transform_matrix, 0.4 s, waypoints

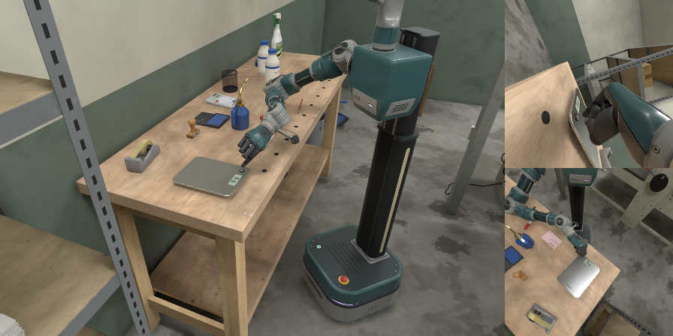R 555 9 926, 70 5 -71, 40 79 46, 0, tips 21 44 81, 17 48 124, 6 44 75, -10 41 66, -22 38 60. Camera 883 942 1571, -30 -77 -56, -93 37 -1
matrix: -0.584 0.404 0.705 0.555 0.607 0.793 0.049 0.009 -0.539 0.456 -0.708 0.926; gripper: 0.000; thumb: 0.021 0.044 0.081; index: 0.017 0.048 0.124; middle: 0.006 0.044 0.075; ring: -0.010 0.041 0.066; little: -0.022 0.038 0.060

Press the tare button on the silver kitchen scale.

matrix: -0.584 0.404 0.705 0.556 0.607 0.793 0.049 0.009 -0.539 0.456 -0.708 0.917; thumb: 0.022 0.045 0.081; index: 0.017 0.048 0.125; middle: 0.006 0.043 0.075
